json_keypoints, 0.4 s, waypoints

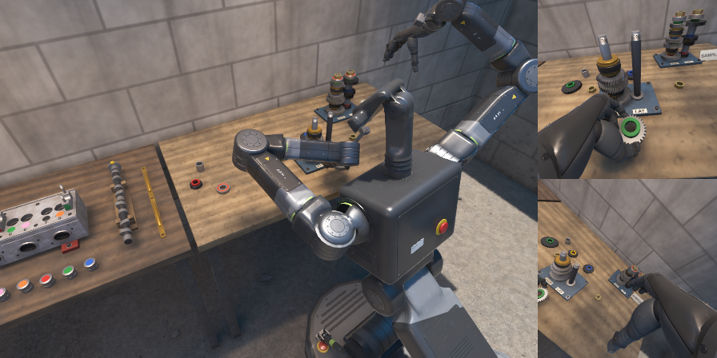R 369 -345 381, 0 0 -100, 100 0 0, 96, tips 15 -12 123, 21 106 124, 4 106 125, -13 107 122, -28 104 102. L 376 -119 61, 4 -50 -87, -100 -9 0, 32, tips 15 -15 124, 14 -81 125, 6 -44 67, -10 -40 59, -21 -39 54. Base. Camera -253 606 842, 62 -40 -67, -58 -81 -5
{"right": {"points": [369.3, -345.2, 501.0, 311.1, -344.8, 381.1, 427.1, -345.0, 380.9], "thumb": [15.0, -12.0, 123.1], "index": [21.1, 105.6, 124.2], "middle": [4.0, 106.3, 125.3], "ring": [-12.5, 106.7, 121.6], "little": [-28.1, 104.3, 102.2]}, "left": {"points": [371.2, -59.0, 165.0, 350.6, -121.0, 61.1, 402.3, -116.2, 60.9], "thumb": [14.9, -15.5, 124.3], "index": [14.5, -80.9, 125.4], "middle": [6.1, -43.8, 66.7], "ring": [-9.6, -39.7, 58.9], "little": [-21.0, -39.2, 53.8]}, "base": [0.0, 0.0, 0.000]}

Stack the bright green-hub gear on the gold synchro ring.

{"right": {"points": [369.4, -344.7, 501.1, 311.2, -344.5, 381.2, 427.2, -344.6, 381.0]}, "left": {"points": [393.2, -26.8, 260.8, 382.0, -88.4, 156.8, 419.0, -83.5, 156.6], "thumb": [16.9, -38.9, 119.4], "index": [17.4, -56.9, 120.9], "middle": [6.1, -43.9, 63.3], "ring": [-10.1, -41.2, 56.5], "little": [-21.1, -40.4, 51.5]}}
